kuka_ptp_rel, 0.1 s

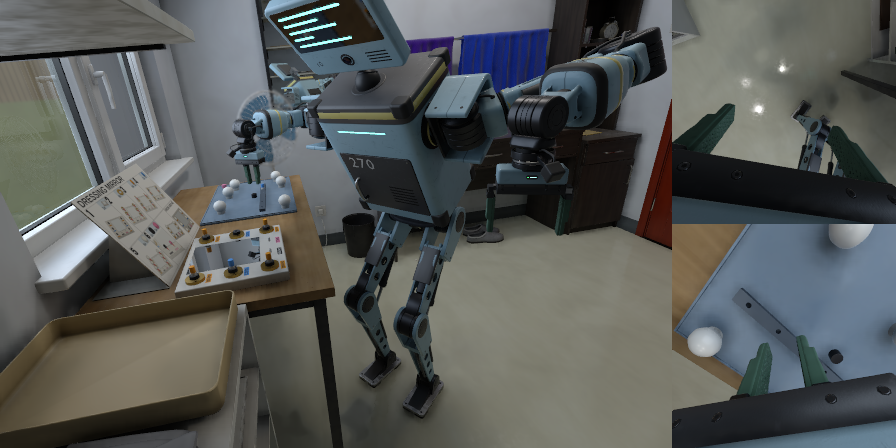R joints 122 130 -93 128 -93 90 -24, 186 -571 115, -1 -1 -100, 37 -93 1, 30. L joints 82 124 -56 141 -76 76 -134, 237 460 173, -1 1 -100, 41 -91 -1, 110. Torso joints 365. Base. Camera 928 646 474, -64 -66 -39, -69 72 -9

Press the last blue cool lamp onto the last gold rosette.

R: PTP_REL {A1 -0.47, A2 1.76, A3 0.53, A4 -3.12, A5 0.40, A6 -0.29, A7 -4.88}
L: PTP_REL {A1 0.19, A2 0.14, A3 0.35, A4 -0.02, A5 0.36, A6 0.25, A7 -0.10}
SET_torso({t1 -1.9})
